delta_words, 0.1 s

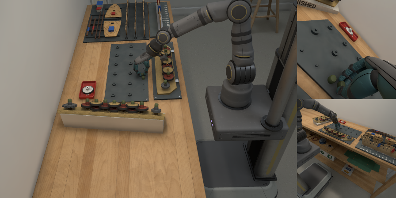R -59 835 1075, 0 100 0, -100 0 -2, 8, tips 12 28 105, 21 49 106, 6 49 105. Base. Camera 1673, -2 68 73, 100 4 0

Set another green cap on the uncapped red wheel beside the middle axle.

R right 1 up 9 away 1 close 8t501507498i499496499m500497499 B500500500
